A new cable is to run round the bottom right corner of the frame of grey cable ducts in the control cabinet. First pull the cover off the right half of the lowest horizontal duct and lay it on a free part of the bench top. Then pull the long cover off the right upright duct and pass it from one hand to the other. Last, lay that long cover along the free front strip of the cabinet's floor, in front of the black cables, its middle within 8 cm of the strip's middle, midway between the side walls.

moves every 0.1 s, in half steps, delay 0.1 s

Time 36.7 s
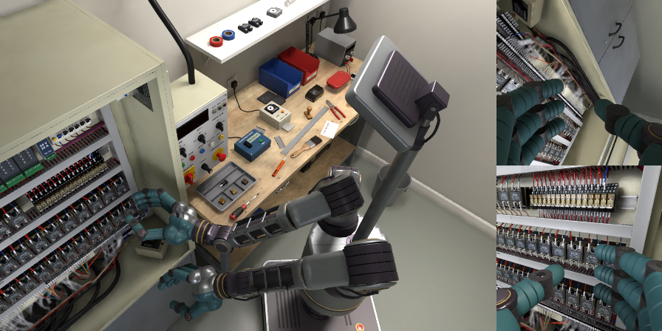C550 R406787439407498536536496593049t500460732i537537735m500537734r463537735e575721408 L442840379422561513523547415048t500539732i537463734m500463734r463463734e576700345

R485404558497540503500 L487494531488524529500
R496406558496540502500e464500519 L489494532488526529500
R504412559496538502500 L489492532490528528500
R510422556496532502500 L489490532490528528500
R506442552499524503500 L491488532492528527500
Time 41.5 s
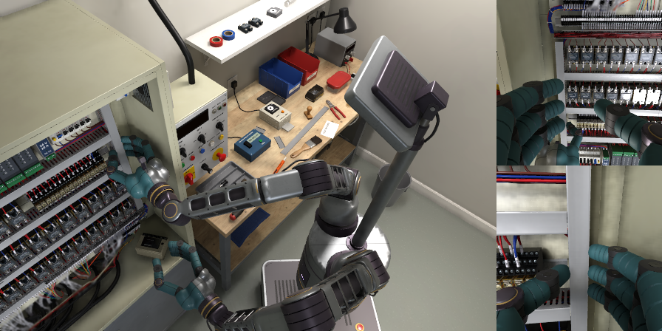C550 R392755479433499574574500567026t500471732i537526735m500526734r463526735e556720422 L433828409430500572428500430048t500539732i537463734m500463734r463463734e544730326

Rm500481493
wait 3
R507496497
R512498493
R517498489497500499500
R520498485
R522496485
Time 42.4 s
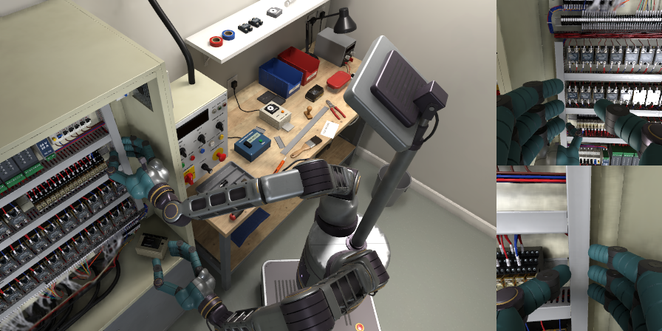C550 R393755478433500574574500567025t500472731i537526735m500526734r463526734e556720422 L433828409430500572428500430048t500539732i537463734m500463734r463463734e544730326

R519496488
R525498481
R534498467e520504479
R542496444
R543494424
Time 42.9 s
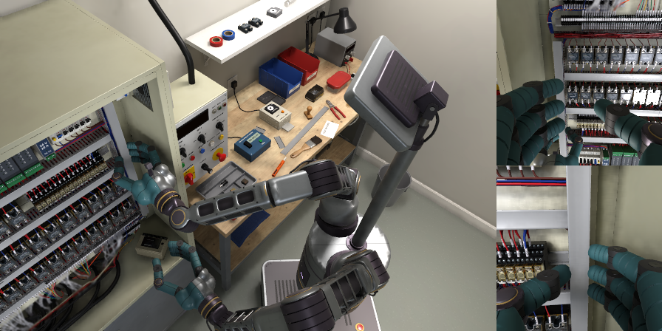C550 R400756471433500574574500567025t500472731i537526735m500526734r463526734e562718420 L433828409430500572428500430048t500539732i537463734m500463734r463463734e544730326

R541498410
R540500406e515522464
R541502404e516526459
R541502404e514528460
R540504402
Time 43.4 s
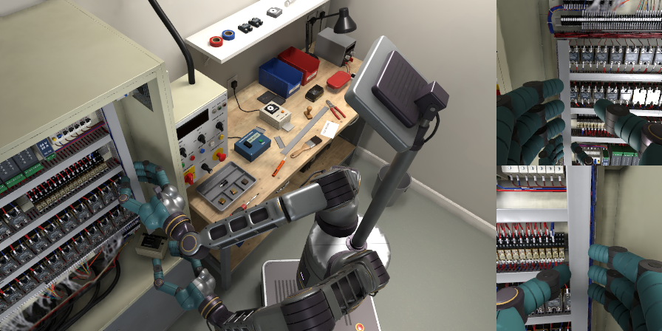C550 R410756447433501574574500567025t500472731i537526735m500526734r463526734e569720413 L433828409430499572428500430048t500539732i537463734m500463734r463463734e544730326

R540506406
R537506416
R530504431
R523500450e503524475
R516500465
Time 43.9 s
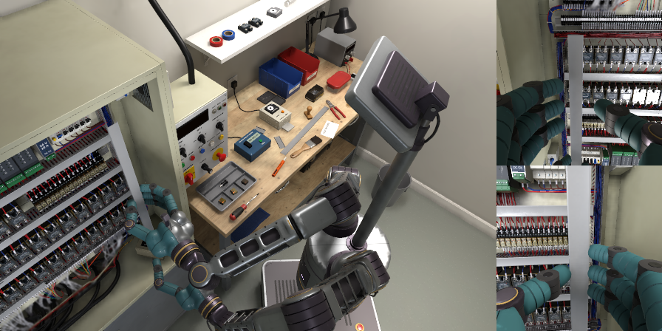C550 R418758425433500574574500567025t500472731i537526735m500526734r463526734e573725405 L433828409430500572428500430048t500539732i537463734m500463734r463463734e544730326

R510498483
hold
hold
hold
L491500515t500498500i500502500m500502500r500502500
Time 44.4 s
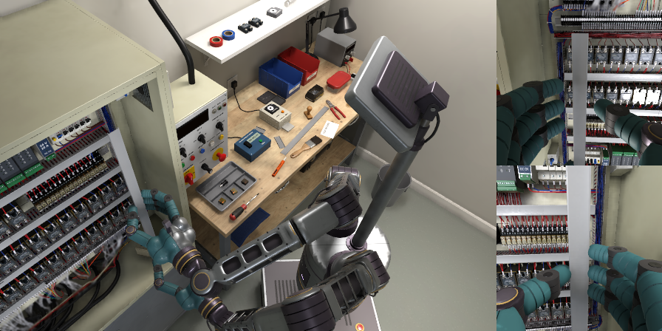C550 R419758422433500574574500567025t500472731i537526735m500526734r463526734e574727403 L433828409430500572428500430048t500539732i537463734m500463734r463463734e544730326

L480502525498502501500t500496499
L468506539t500498500
L465506540499502498500t500496499i500502500m500502500r500502500
L468504539t500489497i500506499m500506499r500506499
L475500529t500499500i500500501m500500501r500500501
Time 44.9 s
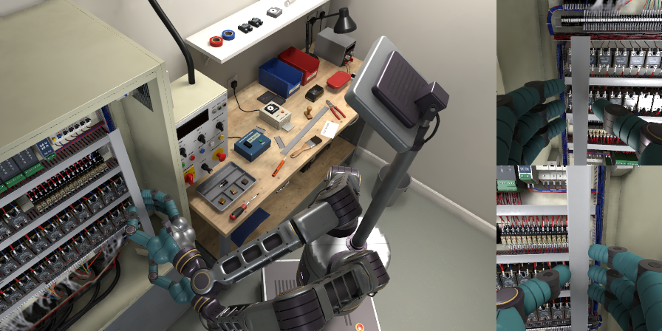C550 R419758422433500574574500567025t500472731i537526735m500526734r463526734e574726403 L426830416432500573427500432042t500536731i537466734m500466734r463466734e539733329

L483500522t500493498i500504499m500504499r500504499
L486498519t500504502i500499501m500499501r500499501
L486496519
L485496517
hold
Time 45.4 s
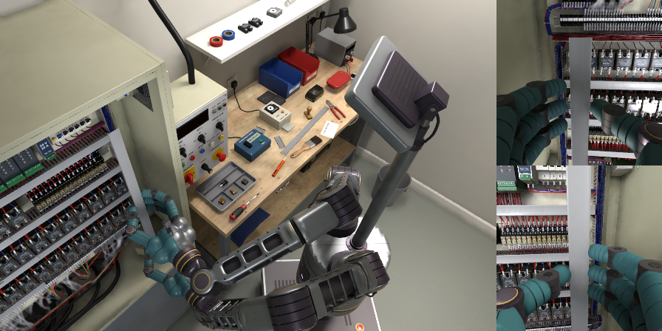C550 R419758422433500574574500567025t500472731i537526735m500526734r463526734e574726403 L421831421432500573427501432038t500534731i537467735m500467735r463467735e535735331

L500498504
L503496501
Lt500497500i500504500m500504500r500504500
Lt500495500i500506500m500506500r500506500
Li500506500m500506500r500506500
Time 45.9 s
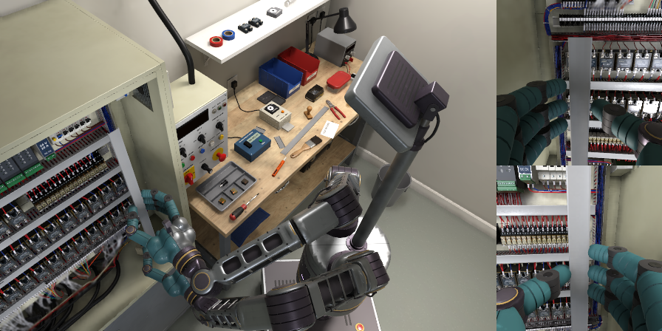C550 R420758422433500574574500567025t500472731i537526735m500526734r463526734e574727403 L420831422432500573427501432037t500533732i537469735m500469735r463469735e534736332

Lt500495500i500506500m500506500r500506500
Lt500500501i500506500m500506500r500506500
Lt500494498i500504499m500504499r500504499
Lt500480492i500509496m500509496r500509496
Lt500467485i500515493m500515493r500515493
Lt500464483i500517493m500518493r500518493
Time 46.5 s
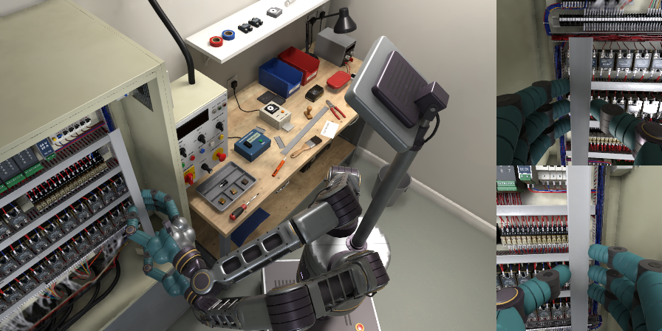C550 R419758422433500574574501567025t500472731i537526735m500526734r463526734e574727403 L420831422431500573427501431027t500530732i537475735m500475735r463475735e534736332

Lt500465484i500518493
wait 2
Rt500518494i500490497m500490497r500490497
Rt500501500i500499500m500499500r500499500
Rt500499500i500501500m500501500r500501500
Rt500499500i500501500m500501500r500501500
Rt500499499i500502499m500502499r500502499
Rt500498499i500502499m500502499r500502499
Rt500491500i500509500m500509500r500509500
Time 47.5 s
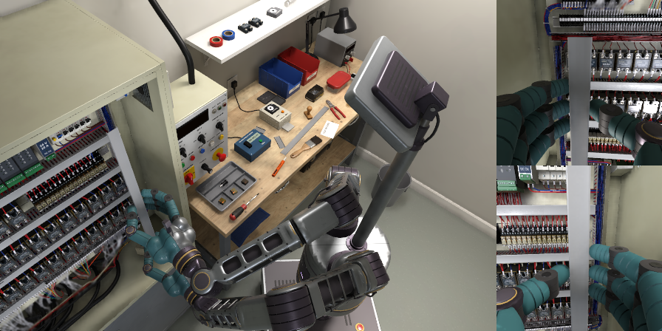C550 R419758422433500574574500567031t500470732i537528735m500528735r463528735e574726403 L420831422432500573427501432025t500528731i537475734m500475734r463475734e534736332

Rt500486500i500512500m500512500r500512500
Rt500490500m500509500
Rt500495500i500505500r500505500
Rr500501500
hold
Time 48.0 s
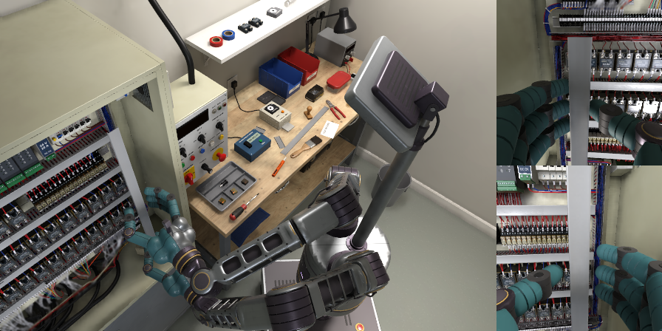C550 R419758422433500574574500567054t500457732i537540735m500540734r463540734e574727403 L420831422431500573427501431025t500528731i537475734m500475734r463475734e534736332

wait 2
R507490497
R515478490
R527460476
R538444465
R541426462497498497500t500494500i500506500m500506500r500506500
R537412463489496494500t500488500i500511500m500512500r500511500e519468527
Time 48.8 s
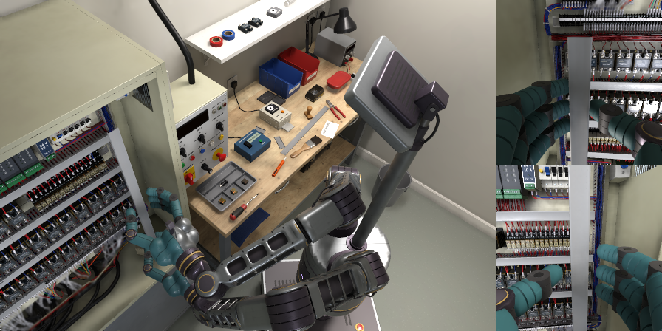C550 R424752417433500574574500567054t500457732i537540735m500540734r463540734e577724404 L420831422431500573427501431025t500528731i537475734m500475734r463475734e534736332

R526408479480494489500t500488500i500511500m500512500r500512500e510454546 L503498503499498498500
R512414493472490483500e499446565 L506502500500496494500
R509422505466490481500r500503500e490444575 L509508494502494488500
R515428509465490482500e488452576 L511514491505492485500
R529428508465494482500e489458569 L512516487505488481500
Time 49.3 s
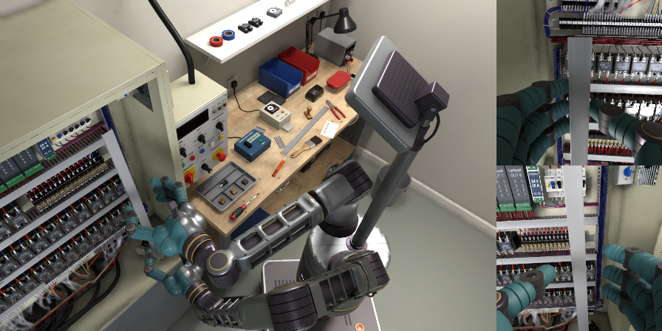C550 R429732411430521568570505571079t500445732i537552735m500553734r463553734e581712417 L421832421430503571429504430025t500528731i537475734m500475734r463475734e535734332

R545428510463498483500e490466560 L514524486504486477500
R557428513466502486500e490474549 L511524485504486477500
R563436517469506489500e492484538 L510528487505486474500
R557446518477508490500e490492523 L507526486505484474500
R545458516484508493500 L506526489505482474500
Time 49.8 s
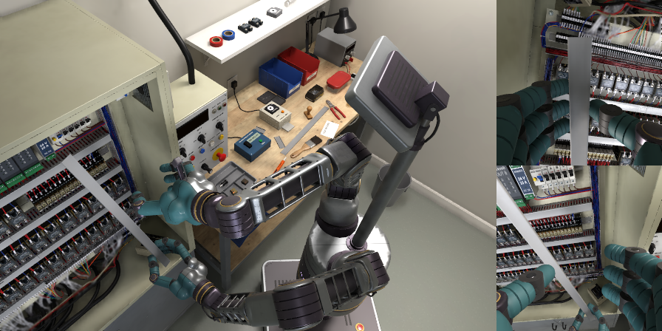C550 R440717413434550556571516569080t500445732i537552735m500553734r463553734e580703433 L423839416424514563440520423025t500528731i537475734m500475734r463475734e538731333

R529476512492508497500 L504526488505482474500
R512490508497506499500 L504526490506482472500
L500522489504482472500
L499522492505484474500
L498522494505482474500
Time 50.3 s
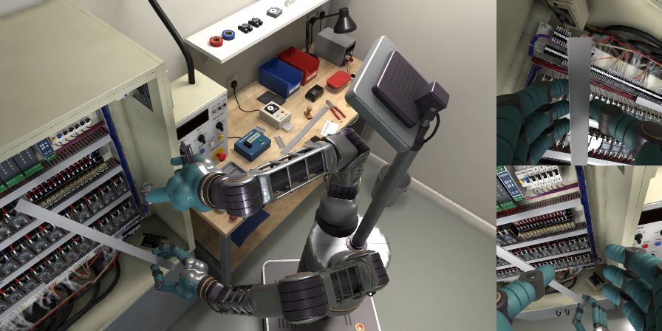C550 R446712414438557554574519564080t500445732i537552735m500553734r463553734e580702435 L423848413420530552459537416025t500528731i537475734m500475734r463475734e541726336

L498522494505482474500
L495520498505482474500
L492520497505482474500
L489520500505482474500
L487518499503482475500
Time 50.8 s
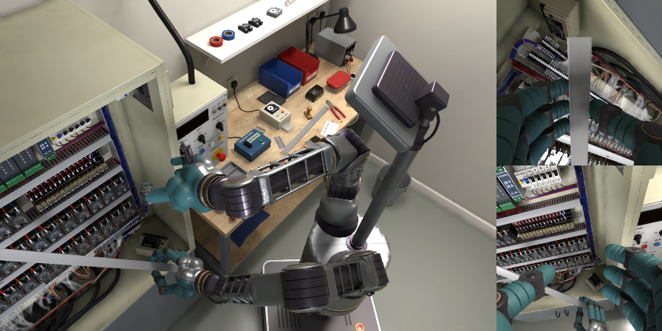C550 R447712415438556555574519564080t500445732i537552735m500553734r463553734e579702435 L422855410421545542482548414025t500528731i537475734m500475734r463475734e542722341

L485518500503482475500
L484520502503482475500
L480520504503482475500
L476520505502482473500
L474520506502482473500
